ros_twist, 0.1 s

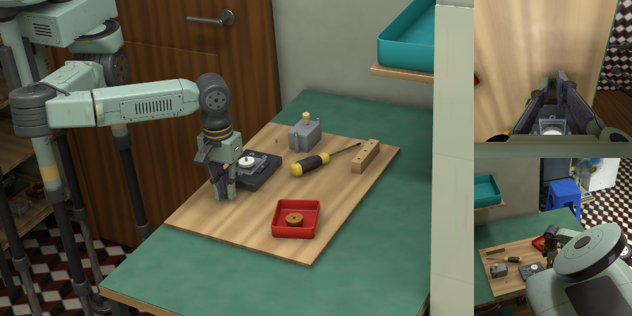R 626 -103 31, 0 0 -100, -100 1 0, 12. Base. Camera 1503 -1283 1008, -49 70 -52, 85 52 -11

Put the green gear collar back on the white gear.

twist: {linear: {x: 0.000, y: 0.000, z: 0.035}, angular: {x: 0.00, y: 0.00, z: 0.00}}
gripper: {position: 0.009}
cmd_vel: {linear: {x: 0.000, y: 0.000}, angular: {z: 0.00}}
